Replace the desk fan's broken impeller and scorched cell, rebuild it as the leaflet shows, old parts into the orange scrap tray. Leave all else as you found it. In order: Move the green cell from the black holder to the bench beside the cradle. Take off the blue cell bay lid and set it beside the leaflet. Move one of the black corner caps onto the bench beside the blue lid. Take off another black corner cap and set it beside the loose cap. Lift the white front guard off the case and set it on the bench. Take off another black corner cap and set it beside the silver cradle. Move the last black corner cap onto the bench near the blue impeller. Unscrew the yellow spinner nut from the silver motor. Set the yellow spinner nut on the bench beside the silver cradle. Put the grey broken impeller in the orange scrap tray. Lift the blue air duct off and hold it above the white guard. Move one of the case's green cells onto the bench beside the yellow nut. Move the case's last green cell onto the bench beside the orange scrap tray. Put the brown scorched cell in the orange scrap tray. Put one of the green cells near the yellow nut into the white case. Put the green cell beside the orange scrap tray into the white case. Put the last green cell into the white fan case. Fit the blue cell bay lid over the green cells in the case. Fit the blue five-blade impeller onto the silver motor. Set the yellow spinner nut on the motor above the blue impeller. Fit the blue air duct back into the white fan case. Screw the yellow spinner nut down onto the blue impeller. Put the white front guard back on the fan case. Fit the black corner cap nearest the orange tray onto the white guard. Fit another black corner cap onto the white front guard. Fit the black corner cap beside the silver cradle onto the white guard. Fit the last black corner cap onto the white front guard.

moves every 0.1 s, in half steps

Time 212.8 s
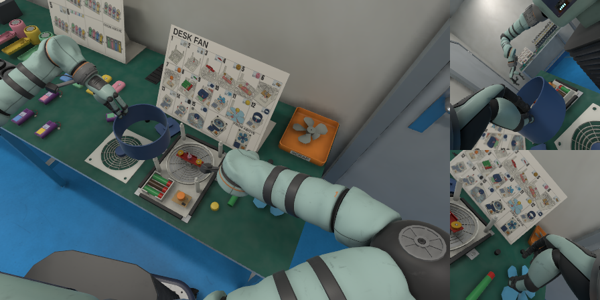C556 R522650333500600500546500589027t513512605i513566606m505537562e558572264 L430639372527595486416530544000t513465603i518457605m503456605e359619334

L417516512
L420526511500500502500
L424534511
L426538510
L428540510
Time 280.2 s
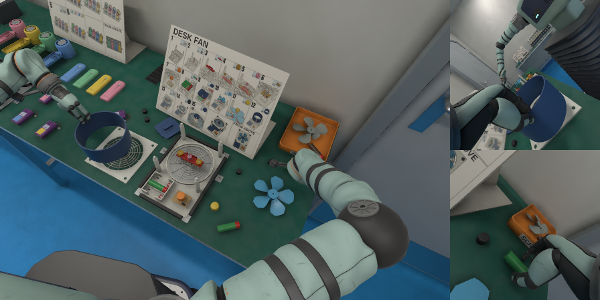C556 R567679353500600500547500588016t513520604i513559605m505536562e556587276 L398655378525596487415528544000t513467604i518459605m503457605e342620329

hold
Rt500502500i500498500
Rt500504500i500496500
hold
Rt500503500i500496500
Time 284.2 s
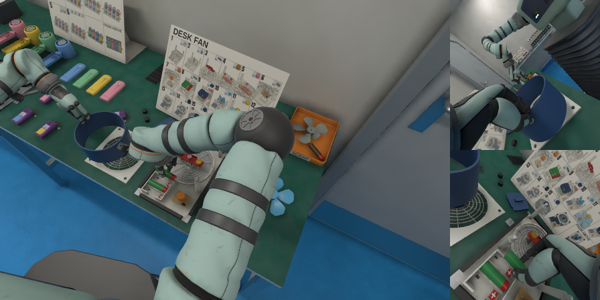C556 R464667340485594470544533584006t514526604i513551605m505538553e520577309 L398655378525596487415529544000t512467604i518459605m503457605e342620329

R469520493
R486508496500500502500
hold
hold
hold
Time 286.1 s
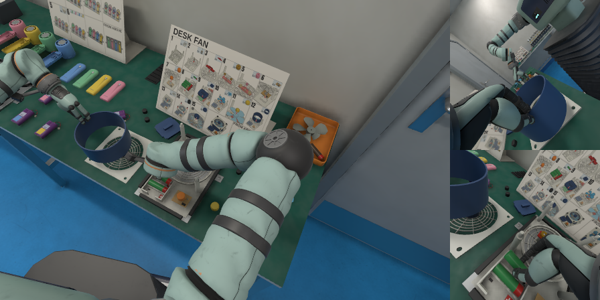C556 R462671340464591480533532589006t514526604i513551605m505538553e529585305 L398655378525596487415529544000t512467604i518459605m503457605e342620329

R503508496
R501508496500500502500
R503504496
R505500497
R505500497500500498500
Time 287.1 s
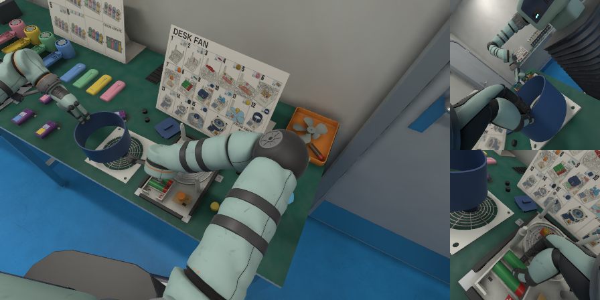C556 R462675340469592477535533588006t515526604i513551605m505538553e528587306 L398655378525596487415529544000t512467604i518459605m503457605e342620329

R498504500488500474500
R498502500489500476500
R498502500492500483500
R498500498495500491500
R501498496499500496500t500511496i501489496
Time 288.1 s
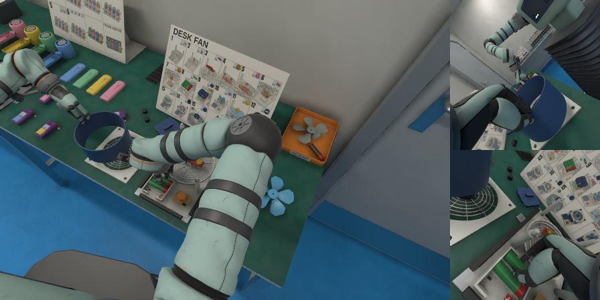C556 R462676340484594470540534585008t514526604i513554605m505538553e517584311 L398655378526596487415529544000t512467604i518459605m503457605e342620329

R500498498t500494501i500503500
Rt500493501
Rt500493501
Rt500493501
Rt500493501 Lt507463476
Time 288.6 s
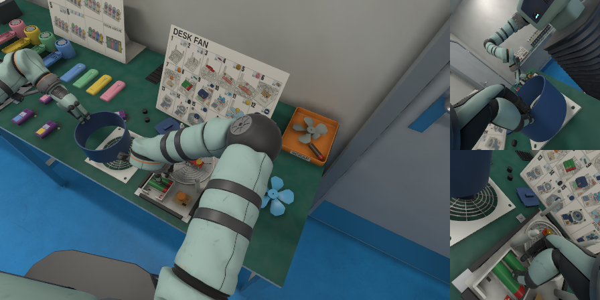C556 R462676340484594470540534585012t514523604i513557605m505538553e517584311 L398655378526596487415529544000t512467604i518459605m503457605e342620329

Rt500492501
hold
Rt500492501
hold
R501490496t500493501
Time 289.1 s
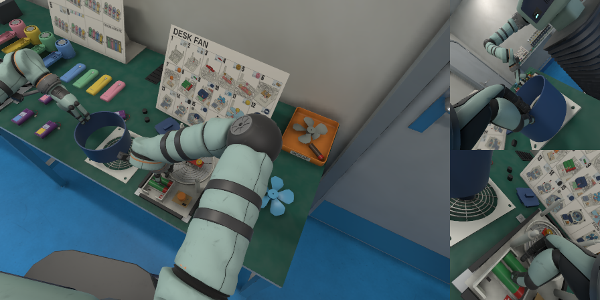C556 R462676340484594470540534585014t514521604i513557605m505538553e517584311 L398655378526596487415529544000t513467604i518459605m503457605e342620329

R501466496
R505448497t500501500i500501500m500499503
R515450496502496498500t499504500m500499506
R533458497504490499500t499505500i500501500m500499506
R559460496507484497500m500500505
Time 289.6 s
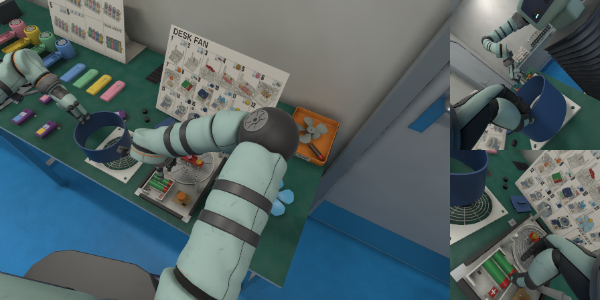C556 R467664340487595471536531588016t513519605i513558605m505536559e522576308 L398655378526596487415529544000t513467604i518459605m503457605e342620329

R579458495509478495500i500501500m500500502
R588458490511476495500m500500502
R587462484513474496500m500500502
R580474477513474496500
R571494468510476497500
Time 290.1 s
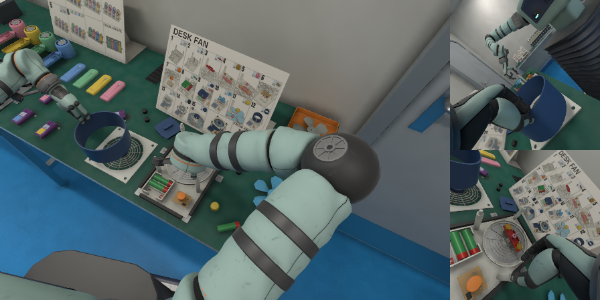C556 R490656336496598481515520597015t513520605i513559605m505536562e541567290 L398655378526596487415529544000t513467604i518459605m503457605e342620329

R563516455510476497500m500500501
R561532444512474498500
R558542432514472500500
R551542428512474500500e559546413
R537530441510480499500e541544427
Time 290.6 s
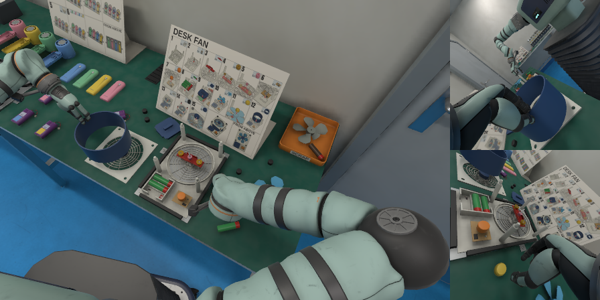C556 R505666320500600492491508599015t513520605i513559605m505536562e557575269 L398655378525596487415529544000t513467604i518459605m503457605e342620329

R523522453508486501500e534542432
R516520456506488503500e531556426
R520518456506488501500e528556415
R522518457506488501500e518548420
R520520456506488501500e511542425
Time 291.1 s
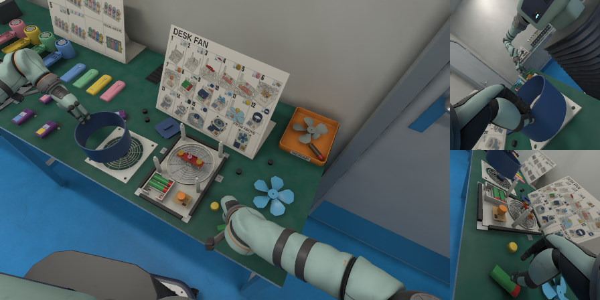C556 R511672309500600498479502598015t513520605i513559605m505536562e564588247 L398655378525596487415529544000t513467604i518459605m503457605e343620329

R515514464506490501500e505528440
Re502512470
R501500494
hold
hold
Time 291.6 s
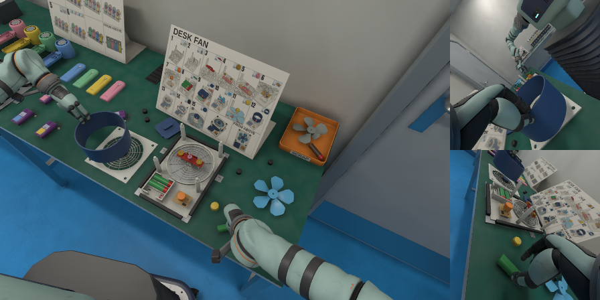C556 R512673305500600500476500597015t513520605i513559605m505536562e565592239 L398655378525596487415529544000t513467604i518459605m503457605e343619329

hold
hold
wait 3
R496498499
hold
R498498498
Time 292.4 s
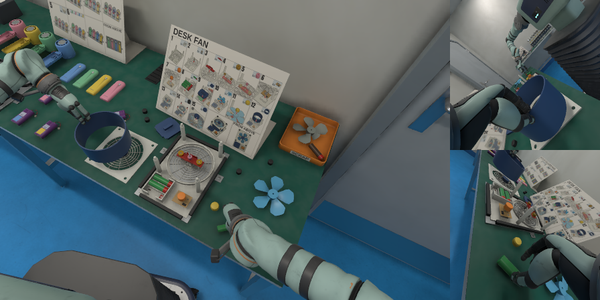C556 R512673305500600500476500597015t513520605i513559605m505536562e565592239 L398655378525596487415528544000t513467604i518459605m503457605e343619329

hold
hold
R498510498e501530494
R498524500500502500500e502560484
R500528500e499568482
R500524498e496556483
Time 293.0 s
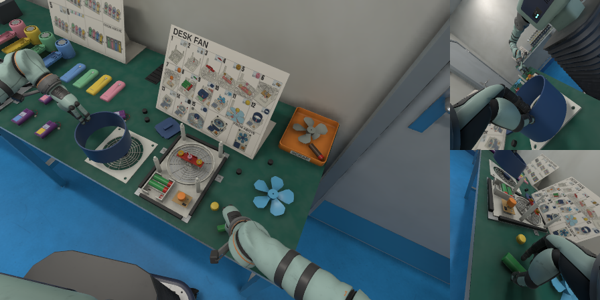C556 R512678306500600500476500597015t513520605i513559605m505536562e565601236 L398655378525596487415528544000t513467604i518459605m503457605e343620329

R500512498e497532490
hold
hold
R498496498t500503500i500498500
Rt500505500i500495500
Rt500505500
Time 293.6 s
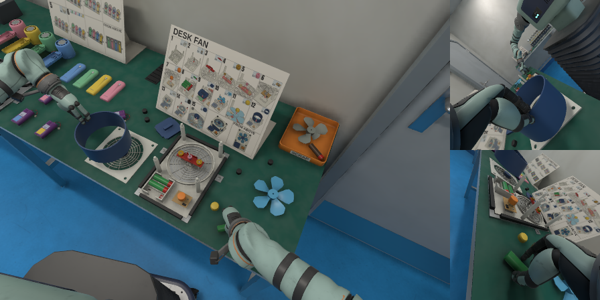C556 R512680306500600500477500597012t513522605i513557605m505536562e565605234 L398655378525596487415528544000t513467604i518459605m503457605e343620329

Rt500505500i500495500
Rt500505500i500495500
Rt500501500i500497500
Rt500505498i501494498
Rt501512496i502489496m500500498
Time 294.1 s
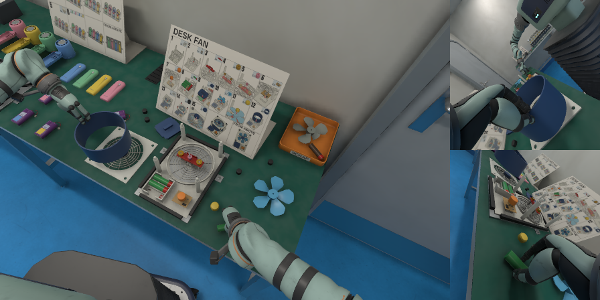C556 R512680306500600500477500597007t513525605i513554606m505536562e565605234 L398655378525596487415528544000t513467604i518459605m503457605e343620329

Rt501517494i502485494m500500497
hold
Ri502485495m500500497
Rm500500497
hold
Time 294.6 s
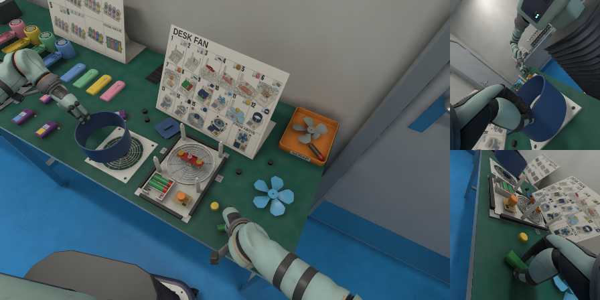C556 R512680306500600500477500597005t513527604i513552605m505537558e565605234 L398655378525596487415528544000t513467604i518459605m503457605e343620329

R500496498
R500484500500502500500m500500497
R499470506500506500500
R497456524500516500500
R496444540500526500500m500501498
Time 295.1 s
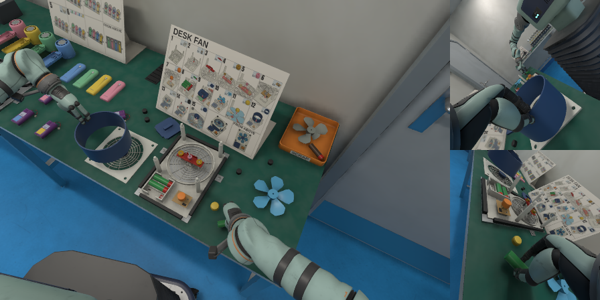C556 R512674308500600500483500598005t513527604i513552605m506537555e565603236 L398655378525596487415528544000t513467604i518459605m503457605e343620329

R492432555500534500500
R487428565500540498500
R479432564500542498500
R469438560500540500500e484488609
R457452548500532500500e476430622
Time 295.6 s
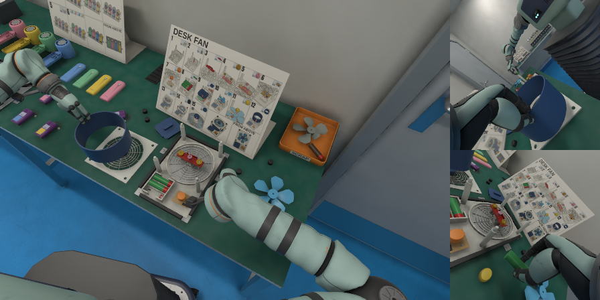C556 R507657325499600499519501598006t513527604i513552605m506538553e563607257 L398655378525596487415528544000t513467604i518459605m503457605e343620329

R448464537500526500500e465416616
R433474531502522500500e449422618
R416484522502518498500e430436623
R406490519500516498500e416460617
R404492519500516500500e404470605
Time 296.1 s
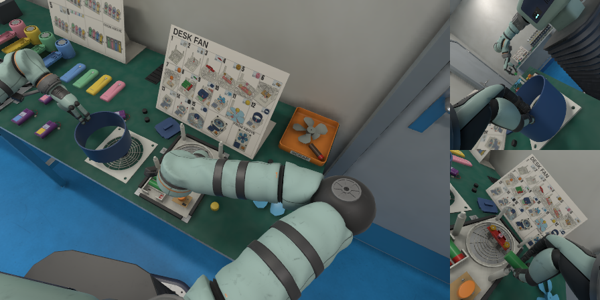C556 R488652334500600500539500592006t513527604i513552605m506538553e547588290 L398655378525596487415528544000t513467604i518459605m503457605e342620329

R413498514502514500500e409470586
R430504506504510499500e416470565
R438518493511504495500e411472556
R441538477518502490500e374458559
R440552469524500487500e330450556
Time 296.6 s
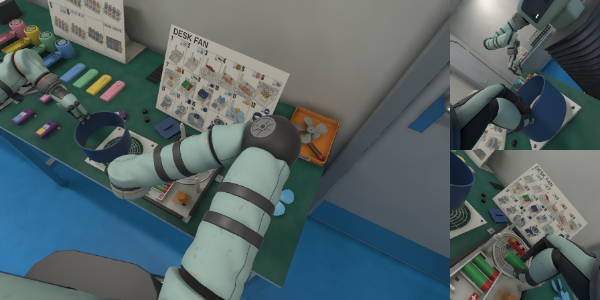C556 R468657334505600508546491588006t513527604i513552605m506538553e519578310 L398655378525596487415528544000t513467604i518459605m503457605e342620329

R438556467528500488500e308472541
R447548472524500489500e337500521
R463534478515500492500e386516504
R482520485509500495500
hold
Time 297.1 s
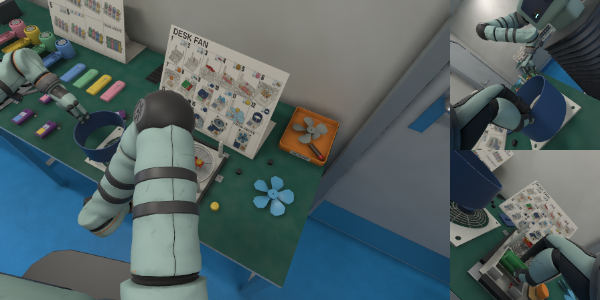C556 R456668330514596526544471585006t513527604i513552605m506538553e481577315 L398655378526596487415529544000t513467604i518459605m503457605e343619329

R501500496
hold
hold
hold
hold
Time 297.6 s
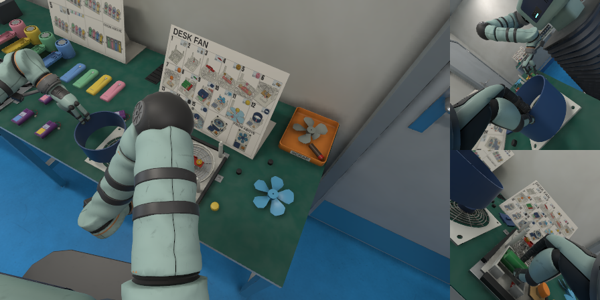C556 R456669329514595526544470585006t513527604i513552605m506538553e481577315 L398655378526596487415529544000t513467604i518459605m503457605e343619329

hold
hold
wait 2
R503498496
hold
hold
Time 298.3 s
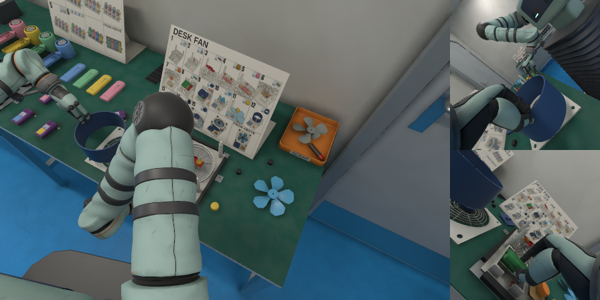C556 R456669329514596526544470585006t513527604i513552605m506538553e481577315 L398655378526596487415529544000t513467604i518459605m503457605e343619329

R502498498498500498500
R500504500489500478500
R498512500480502459500
R496512497484502469500
R498508498
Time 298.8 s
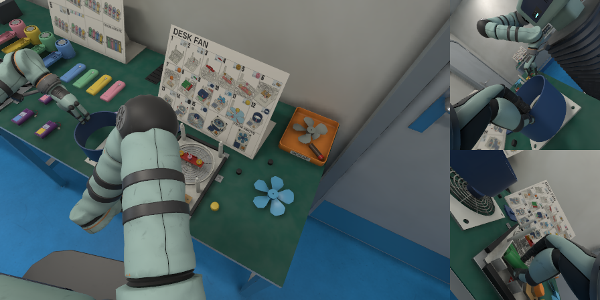C556 R456672329532593517539471587006t513527604i513552605m506538553e474579315 L398655378525596487415529544000t513467604i518459605m503457605e343619329

R500506498
R500504498
hold
R500498500502500502500
R498500500
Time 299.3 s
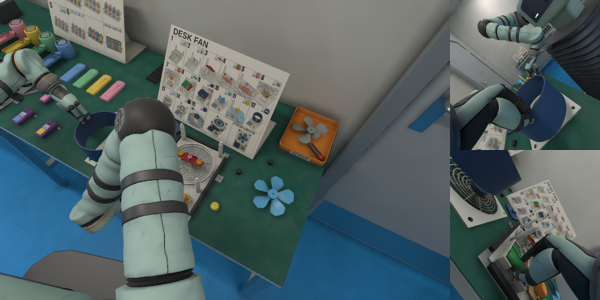C556 R456673329533593516539471588006t513527604i513552605m506538553e474580315 L398655378525596487415529544000t513467604i518459605m503457605e343619329

R500500498502500502500
R503502496503500507500t503515495m500500499
R505504497505500511500
R505504497510500518500
R505504495513500524500
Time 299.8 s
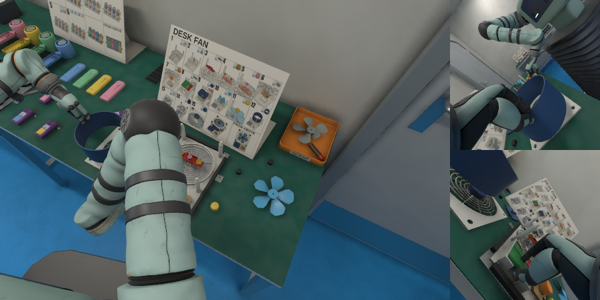C556 R456675329527594519541471587006t513527604i513552605m506538552e476581315 L398655378526596487415529544000t513467604i518459605m503457605e343619329

R507504495511500522500
R507504497510500518500e508502503
R504502499506500511500
Rt501512496i502489496
Rt500504499i500496499e498496500
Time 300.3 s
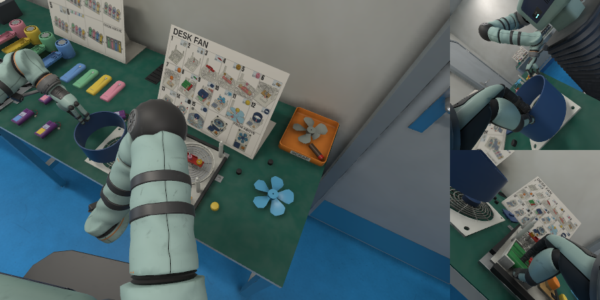C556 R456676329512596527545471584006t514526604i513551605m506538552e478582316 L398655378526596487415529544000t513467604i518459605m503457605e342620329

Rt500499500i500501500
Ri500502500
Rt501499500i500503500
Rt501498500i500504500
Rt500496500i499507501m500500502
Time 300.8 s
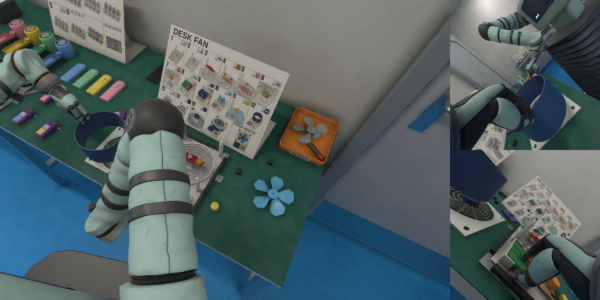C556 R456676329512596527545471584009t514524605i513552604m506538552e477581316 L398655378526596487415529544000t513467604i518459605m503457605e342620329

Rt499495500i499508501m500499505 Lt505463476m501517488
Rt499495500i499509501m500498506
Rt499494500i499510501m500500503
Rt499494500i499511501m500500502
Rt499493501i499511502m500500502
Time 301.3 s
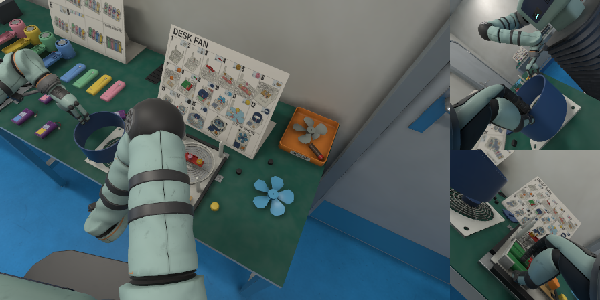C556 R456676329512596527545471584011t513522604i513555604m506536558e477581316 L398655378526596487415529544000t512467604i518459605m504457605e342620329

Rt498493501m500500502
Rt498493501i498511502m500500502
Rt498492501i498512502m500500502
R504498501i498513502
R504480501m500500502
